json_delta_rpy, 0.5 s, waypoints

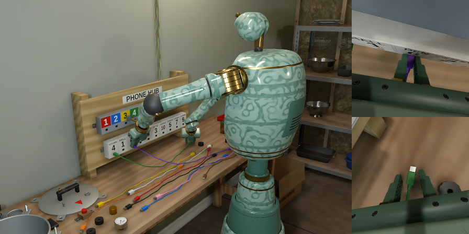R 530 -133 17, 39 -43 -82, -75 -66 -1, 35. L 569 302 132, 52 0 -86, 1 -100 0, 14. Base. Camera -653 1362 818, 62 -72 -32, -76 -65 -2

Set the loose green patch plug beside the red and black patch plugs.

{"right": {"position": {"x": -0.7, "y": 0.3, "z": 0.3}, "grip": 0.00}, "left": {"position": {"x": -0.4, "y": 0.3, "z": -1.4}, "rotation": {"roll": 0.0, "pitch": 0.3, "yaw": 0.1}, "grip": 0.00}}
